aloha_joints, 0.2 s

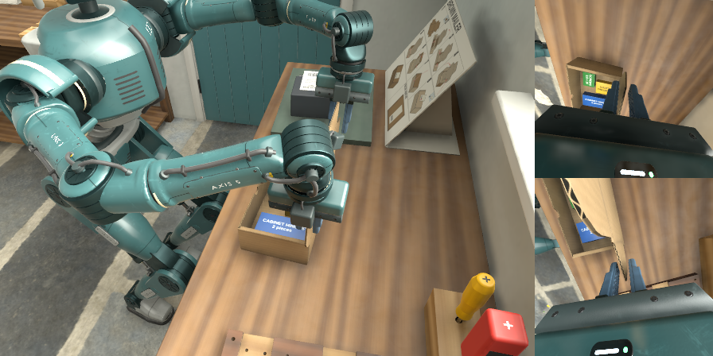R joints 93 34 -75 55 96 -101 -69, 592 -253 921, -3 25 -97, 100 4 -2, 18. L joints 101 7 -90 51 -78 94 -43, 580 37 920, -2 -10 -99, 100 5 -2, 18. Torso joints 255. Base. Camera 688 -669 1430, -27 67 -69, 94 34 -4
[1.756, 0.129, -1.579, 0.885, -1.354, 1.639, -0.750, 0.16, 1.618, 0.591, -1.305, 0.954, 1.679, -1.764, -1.204, 0.16, 0.255, 0.000, 0.000, 0.000]

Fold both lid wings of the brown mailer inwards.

[1.754, 0.129, -1.580, 0.886, -1.354, 1.636, -0.750, 0.16, 1.616, 0.591, -1.304, 0.958, 1.678, -1.761, -1.202, 0.16, 0.255, 0.000, 0.000, 0.000]
